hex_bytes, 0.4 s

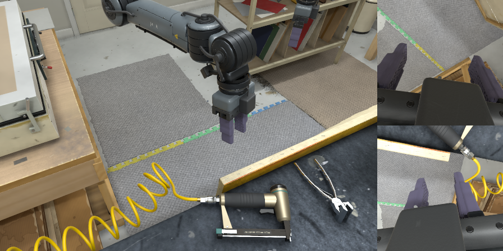R 110 513 459, 10 98 -15, -67 -4 -74, 41. L 380 528 930, 0 100 0, -40 0 -92, 94. Base. Camera 733, 0 73 68, 100 0 0

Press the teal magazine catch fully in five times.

9E4BD98BA75B9A7B24FD9800800800800800800000800800800
